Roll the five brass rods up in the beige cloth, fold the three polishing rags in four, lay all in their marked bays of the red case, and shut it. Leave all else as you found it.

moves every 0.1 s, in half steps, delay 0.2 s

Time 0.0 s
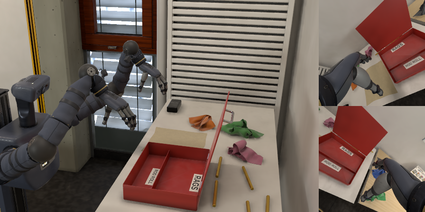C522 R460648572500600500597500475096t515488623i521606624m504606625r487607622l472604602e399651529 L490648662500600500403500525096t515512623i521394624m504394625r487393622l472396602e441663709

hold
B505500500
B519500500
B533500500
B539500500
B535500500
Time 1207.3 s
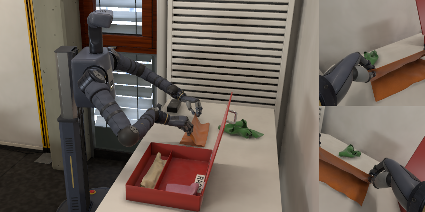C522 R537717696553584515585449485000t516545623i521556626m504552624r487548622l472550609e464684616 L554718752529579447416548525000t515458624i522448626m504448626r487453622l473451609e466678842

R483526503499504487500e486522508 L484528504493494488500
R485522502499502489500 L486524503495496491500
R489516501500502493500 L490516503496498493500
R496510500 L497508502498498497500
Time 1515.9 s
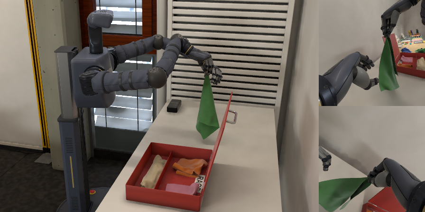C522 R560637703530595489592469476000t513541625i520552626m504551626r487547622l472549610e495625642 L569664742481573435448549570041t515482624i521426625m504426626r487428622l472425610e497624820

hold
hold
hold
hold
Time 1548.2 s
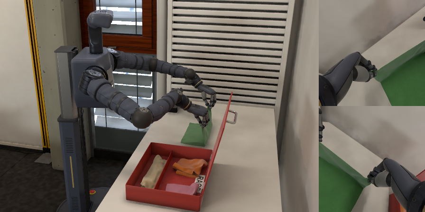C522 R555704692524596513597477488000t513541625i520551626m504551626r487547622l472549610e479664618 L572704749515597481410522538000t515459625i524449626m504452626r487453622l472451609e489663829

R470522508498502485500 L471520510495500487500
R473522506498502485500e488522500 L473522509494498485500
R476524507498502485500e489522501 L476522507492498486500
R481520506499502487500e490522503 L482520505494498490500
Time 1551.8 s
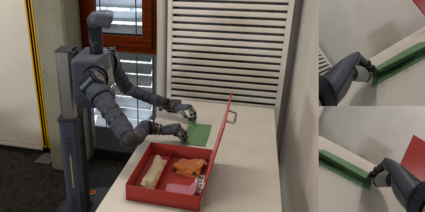C522 R533728699569572505572433483000t514541625i521552626m504552626r487548622l472550610e465691623 L550728756558573464430567524000t515459625i523448626m504451625r487452622l472450609e445703832

Rt501485500i500512499r501509500 Lt500514501i499488499m500488500r500492499l501491500
Rt500493500i500505499r500506500l501505500 L499500498t500507501i499495500m500495500r500495500l501495499
Rt500498500i500500499m500501500r500504500 Lt500502500i500499500m500499500
Lt500499500
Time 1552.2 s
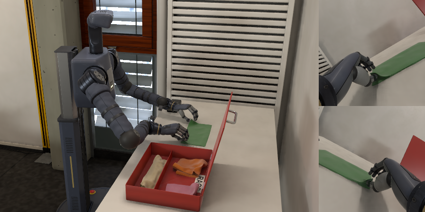C522 R532728699569572505572433483021t515529624i521566626m504564626r487562622l472564610e465691623 L549728756558573464430567524021t515471624i521435625m504435625r487438622l472435610e445703832

Rt500501500 Lm500501500
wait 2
R494500501 L494500501
R486500503 L488498502
R480498505e498502501 L481498506
R476498507e499502503 L476498507
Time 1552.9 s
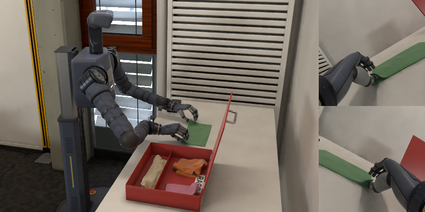C522 R532728699569572505572433483020t515529624i521565625m504565626r487565622l473567610e465691623 L549728756558573464430567524020t515471624i521435625m504436625r487436622l472433609e444703832

R474498508e497504502 L473498506
R472496507 L472498507501500502500e483488519
R472494507499500503500 L474494508
R474492508500500504500 L476492507499502503500
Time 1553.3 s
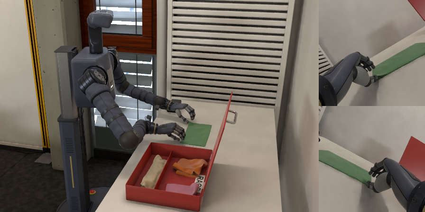C522 R527728700569572505572432483020t515529624i521565625m504565626r487565622l473567610e464692623 L544727757558573464430567523020t515471624i521435625m504436625r487436622l472433609e440702834

R481488506500498504500 L480488505500502504500
R486484503500498504500 L484484504503500505500
R489478501501500506500 L488478502504500507500
R491474500500500509500 L491474500504502507500
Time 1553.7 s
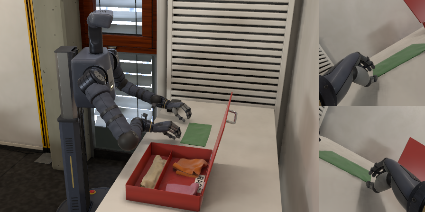C522 R521726702567574506574434484020t515529624i521565625m504565626r487565622l473567610e463693623 L538725759556574464429566524020t515471624i521435625m504436625r487436622l472433609e437698838

R494476501501498506500 L494476501503502505500
R497482502500498504500 L497482502500500504500
R498490501 L498490501
hold
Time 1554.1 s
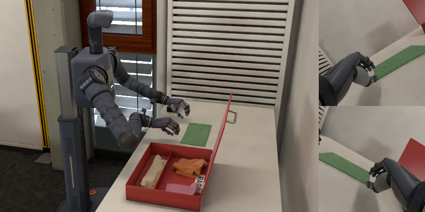C522 R519721702563577507577438484020t515529624i521565625m504565626r487565622l473567610e464691622 L536721759553578465426562526020t515471624i521435625m504436625r487436622l472433609e441692844

hold
R505498501499496503500t500495500i500504500m500504500r500505500l500504500e508488493 L510500497502502499500i500499500l500501500
R511494503499488505500t500490500i500510500m500510500r500510500l500510500e510476485 L520500495t500494499i500502500m500501500
R518490503497480506500i500509500e509466476 L530502492503504501500t500499500i500501500
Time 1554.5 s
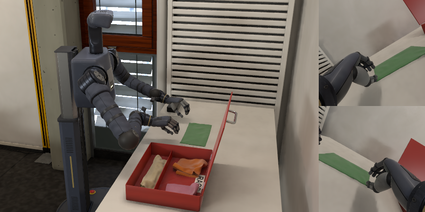C522 R519720702562578507578439484020t515529624i521565625m504565626r487565622l473567610e464691622 L536719759552578465425561526020t515471624i521435625m504436625r487436622l472433609e442691845

R522488506496476509500e509460472 L535502489503506501500t501493498i500503499
R523488508495474512500e510456473 L536500491502506499500t500502500i500501500
R524490509495472512500e511456475 L534502492502506499500
R524492509495472512500e510456478 L534502492503506501500i500499501
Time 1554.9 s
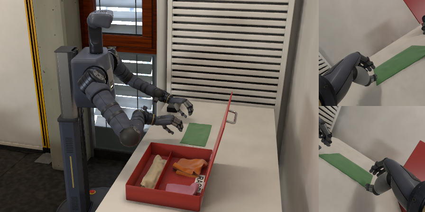C522 R522718703557581513582443496039t515520624i521574625m504574626r487574622l473577610e466684618 L542720758551579465426561530016t515468624i521437625m504437625r487436622l472434609e448690843

R524492509495474512500e512458481 L532502491503506501500t500502501
R525492511497474511500e513458486 L528502493503506498500
R524494514497472511500 L525504495503506498500
R524496514495472512500 L522502494502506499500
